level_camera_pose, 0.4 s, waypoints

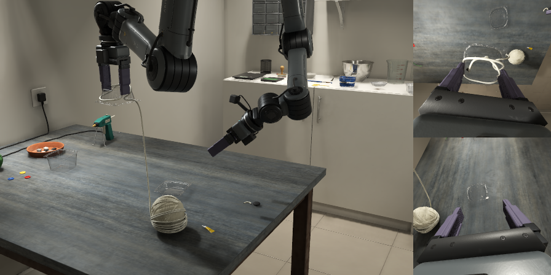R 32 424 1315, -70 64 30, 39 0 92, 88. L -267 230 1274, 0 100 0, 75 0 -66, 75. Base. Camera 592, 0 29 96, 100 2 0
R508606579430564530539500592088 L433558568500600500575500434075 B500500500

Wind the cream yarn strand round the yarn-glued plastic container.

L433557568500600500575500434073
